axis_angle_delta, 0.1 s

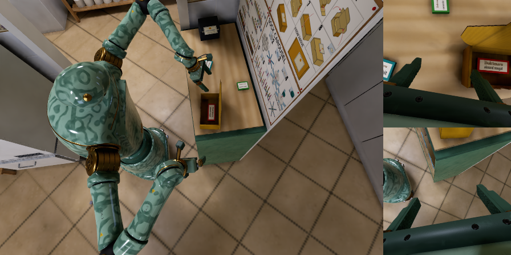R 425 -254 141, 29 35 -89, 96 -12 27, 110. L 562 149 99, 48 -15 -86, -29 -96 0, 96. Base. Camera 469 -402 911, -2 35 -93, 99 -12 -7

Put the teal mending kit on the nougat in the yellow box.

right position: 0.0 0.0 0.1; rotation: -0.97 -0.18 -0.15 0.1
left position: 0.8 5.7 -0.3; rotation: 0.32 0.05 -0.94 2.1; gripper: 9.4
base: 0.0 0.0 0.0
